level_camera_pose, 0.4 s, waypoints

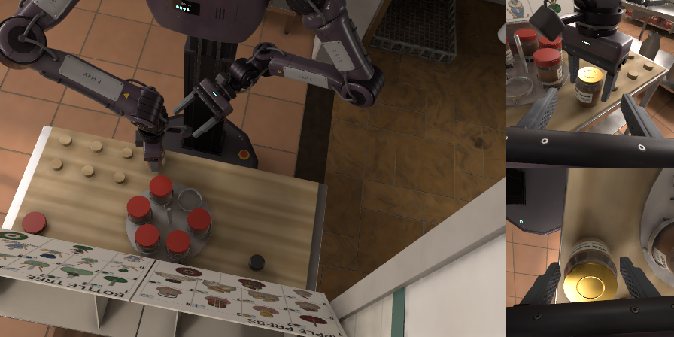R -109 1291 643, 0 100 0, 9 0 -100, 74. L -24 1217 711, -72 34 -60, -64 0 77, 79. Base. Camera 2227, 12 90 43, 99 -13 0
R473823411500600500509500400074 L494804428428534440436500577079 B500500500

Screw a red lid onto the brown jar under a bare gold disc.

R470808410500600500500500400074 L488811423428534440436500577071
